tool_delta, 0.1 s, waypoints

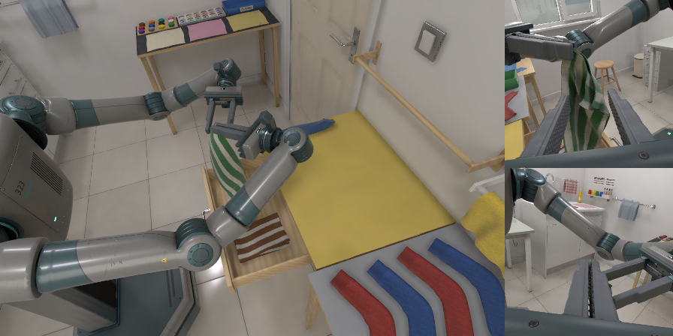R -155 549 609, -84 17 51, 52 0 85, 3. L -171 612 674, -13 21 -97, -99 0 13, 56. Base. Camera 1641, -7 77 63, 100 9 0

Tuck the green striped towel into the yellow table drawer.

R500500500499500500498 L500500511501500500500 B500500500
